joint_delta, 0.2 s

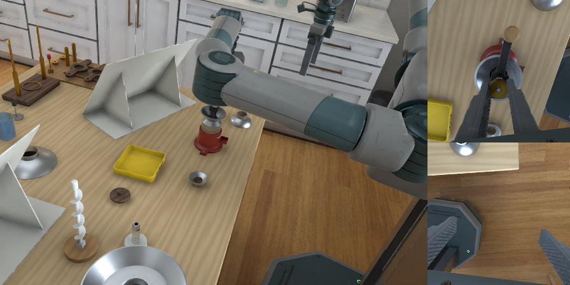R joints -19 126 19 131 115 -66 48, 419 -369 258, 0 0 -100, 0 -100 0, 128. L joints 93 11 -88 85 -87 93 17, 622 -23 187, -1 0 -100, -84 -55 0, 25. Torso joints 652. Base. Camera 218 970 791, 29 -76 -59, -88 -45 14

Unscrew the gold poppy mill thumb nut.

R499500500499500500499500 L504499496496501494859490 B500500500
